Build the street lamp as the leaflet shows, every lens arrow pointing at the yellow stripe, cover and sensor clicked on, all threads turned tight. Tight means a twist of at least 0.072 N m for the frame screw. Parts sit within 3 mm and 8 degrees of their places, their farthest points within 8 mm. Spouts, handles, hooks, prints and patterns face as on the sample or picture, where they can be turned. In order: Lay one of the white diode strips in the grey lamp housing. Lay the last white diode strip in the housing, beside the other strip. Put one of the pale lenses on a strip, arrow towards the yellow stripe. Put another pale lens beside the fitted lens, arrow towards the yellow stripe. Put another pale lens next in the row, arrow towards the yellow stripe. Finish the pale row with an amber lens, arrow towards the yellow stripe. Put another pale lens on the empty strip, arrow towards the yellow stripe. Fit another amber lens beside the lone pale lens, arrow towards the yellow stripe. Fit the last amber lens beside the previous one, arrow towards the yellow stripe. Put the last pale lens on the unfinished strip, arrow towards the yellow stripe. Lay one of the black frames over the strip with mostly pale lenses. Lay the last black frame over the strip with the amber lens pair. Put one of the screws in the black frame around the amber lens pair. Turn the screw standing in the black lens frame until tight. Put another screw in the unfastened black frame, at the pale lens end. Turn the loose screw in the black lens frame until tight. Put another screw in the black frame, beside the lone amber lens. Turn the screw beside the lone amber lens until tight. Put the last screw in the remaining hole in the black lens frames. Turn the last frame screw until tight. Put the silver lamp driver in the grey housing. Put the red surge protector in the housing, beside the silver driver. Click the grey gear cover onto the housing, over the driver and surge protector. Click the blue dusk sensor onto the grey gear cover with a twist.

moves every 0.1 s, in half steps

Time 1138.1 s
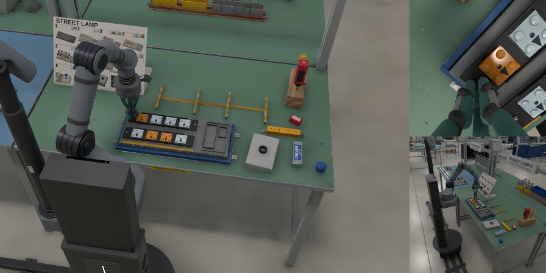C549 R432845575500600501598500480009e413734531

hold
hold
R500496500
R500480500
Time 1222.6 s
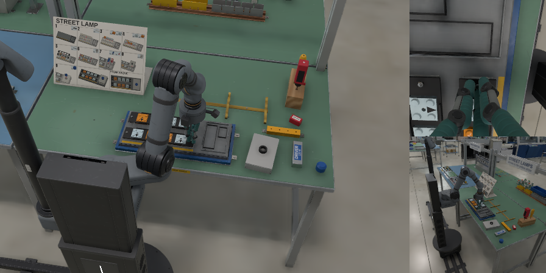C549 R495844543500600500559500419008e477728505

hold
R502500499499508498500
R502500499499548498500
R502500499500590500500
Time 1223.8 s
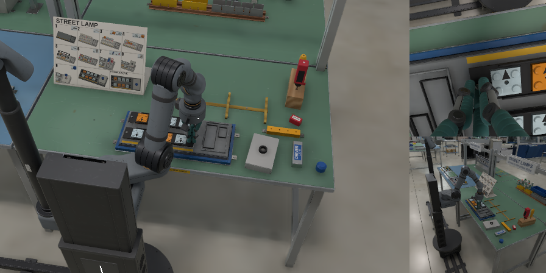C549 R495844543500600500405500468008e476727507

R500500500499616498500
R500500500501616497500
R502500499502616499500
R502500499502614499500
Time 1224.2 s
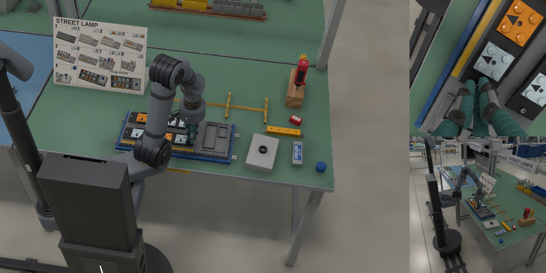C549 R495844543501600500414501552008e475727509

R500500500500614500500
R500500500499616498500
R500500500499616498500
R500500500501616497500
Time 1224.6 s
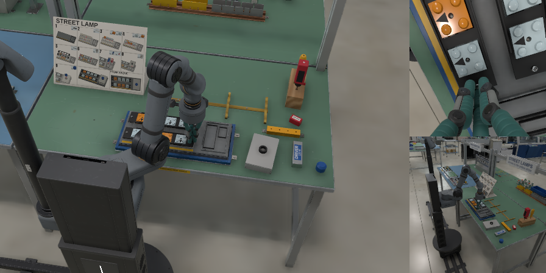C549 R495844543501600500484500599008e473726511

R500500500502616499500
R500500500500616500500
R500500500500616500500
R500500500499614498500e492500507
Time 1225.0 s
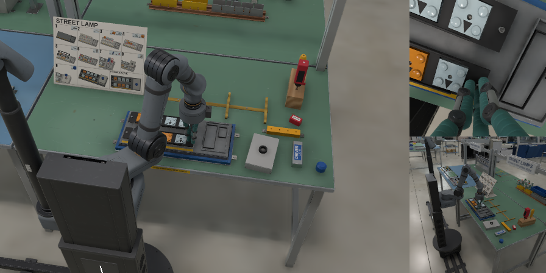C549 R495845543500600500565500576008e471726513

R500500500499614498500
R500500500500616500500
R498500501500616500500
R498500501499606498510
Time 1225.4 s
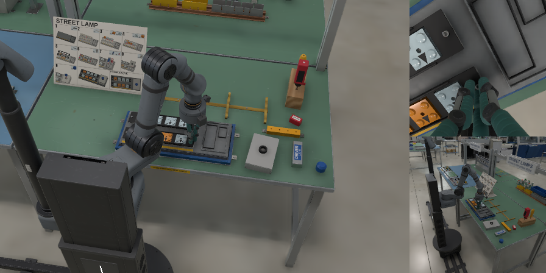C549 R495845543500600500600500499008e469726515

R498500501499566498504
R501500502500516500500
R503500501500456500500
R502500499500408500500
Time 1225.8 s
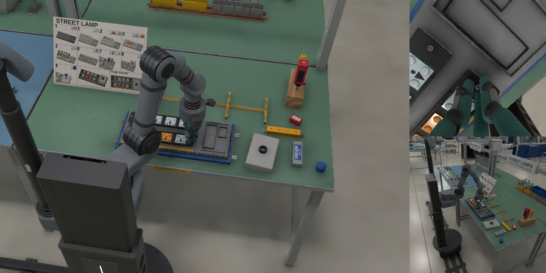C549 R495845544501600500599499484012e468726516

R499500498500386500500
R500500500500384500500
R500500500501384502500
R500500500499384503500e518502484
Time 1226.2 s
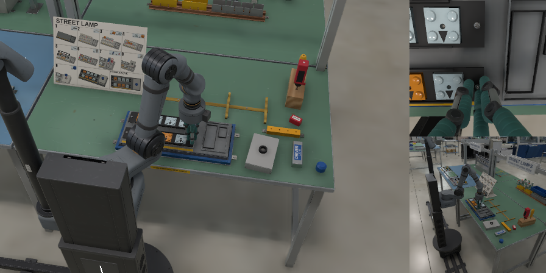C549 R495845543501600500577499564012e470726514

R500500500498386501500
R500500500501386502500
R500500500501384502500
R500500500501384502500
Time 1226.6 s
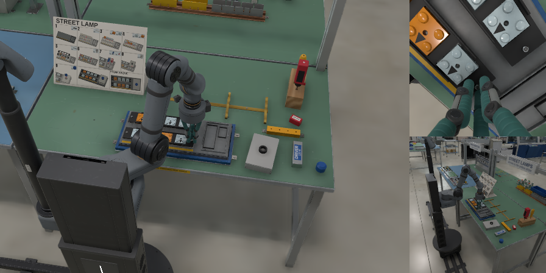C549 R495845543501600500500500600012e472726511

R500500500499386503500
R500500500498386501500
R502500499500384500500
R502498499501384502500
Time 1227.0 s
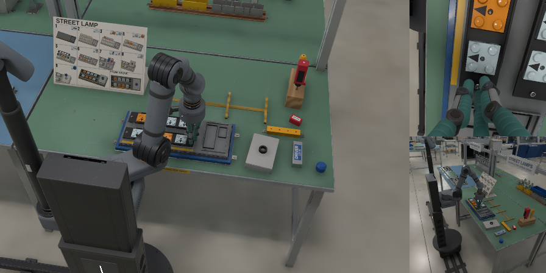C549 R495845543501600500424501565012e474727509

R500498500499384503500
R500500500499384503500
R500502500500386500500
R500500500500386500500
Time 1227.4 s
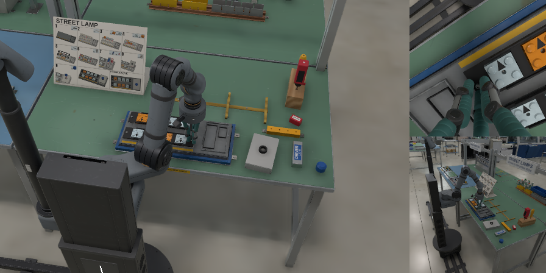C549 R495844543501600500401501484012e475727508

R500500500498384501500
R500500500499384503500
R500500500499384503500
R500500500500384500500
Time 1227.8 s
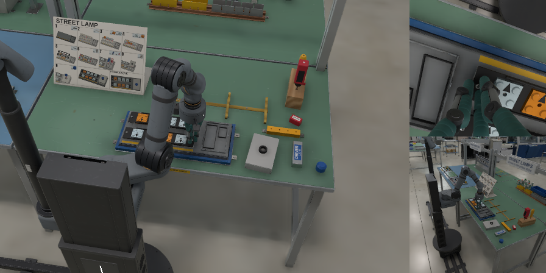C549 R495844543501600500449500414012e476728507

R500500500500384500500
R500500500498384501500
R500500500498386501500
R500500500501394502500
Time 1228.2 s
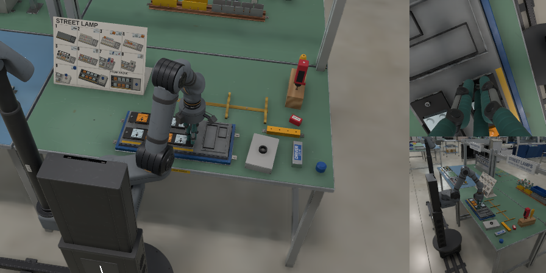C549 R495844543501600500533499405012e477728506

R500500500501432502500
hold
hold
R500500500500500500500
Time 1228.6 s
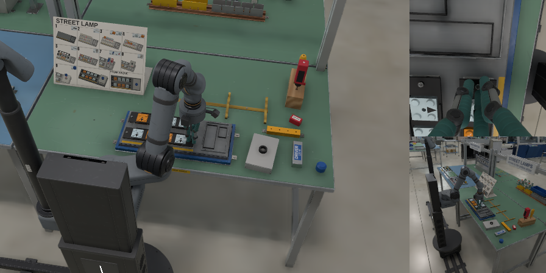C549 R495844543501600500560500420012e477728505

hold
hold
R500500500500500500488
hold
hold
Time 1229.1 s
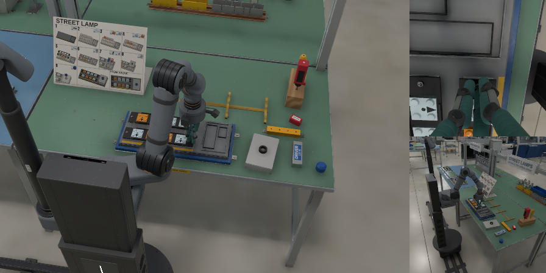C549 R495844543501600500560500420009e477728505

hold
hold
hold
R502500499500508500500
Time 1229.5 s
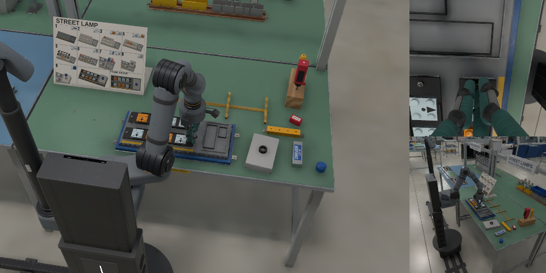C549 R495844543501600500559500419008e477728505

R502500499499548498500
R502500499499592498500
R502500499500612500500
R502500499502616499500e502500499
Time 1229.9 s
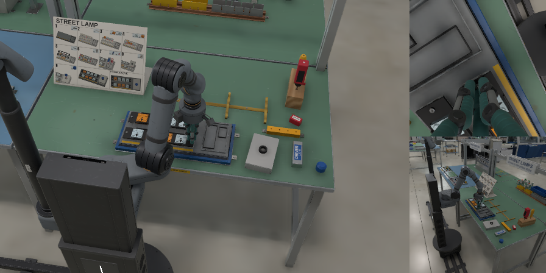C549 R495844543501600500496500400007e476728506

R502500499502616499500
R502500499500616500500
R503500501500616500500
R503500501500616500500
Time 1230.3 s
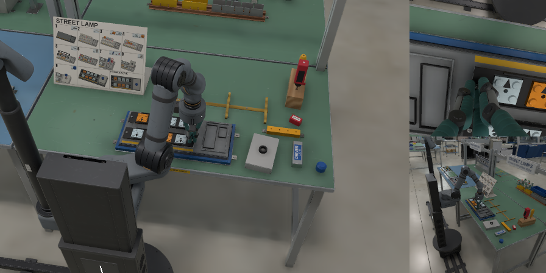C549 R495844543501600500428500431007e476728507

R502500499502616499500
R502500499501616497500
R502500499499616498500
R502500499500614500500
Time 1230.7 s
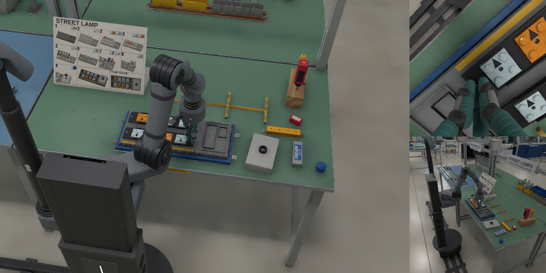C549 R495844543501600500402501521007e475727508

R502500499502614499500
R500500500501616497500
R500500500499616498500
R500500500500616500500e495500504
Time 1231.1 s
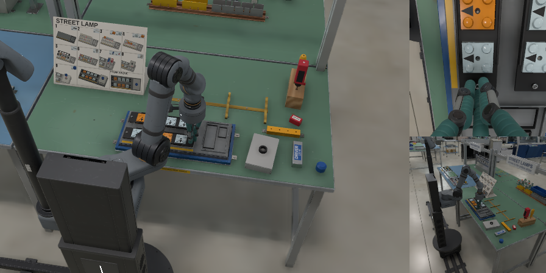C549 R495844543501600500453501588007e473726510

R500500500502616499500
R500500500501616497500
R500500500499616498500
R500500500499616498500
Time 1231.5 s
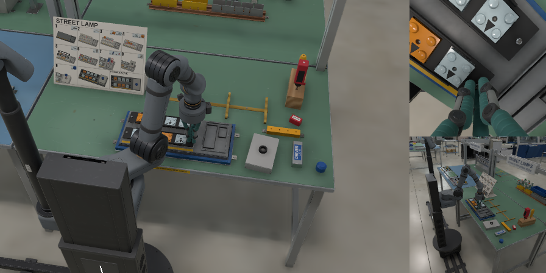C549 R495844543501600500538500593007e472726512

R500500500499616498500
R500500500502614499500
R500500500502614499500
R500500500499614498500e492498509
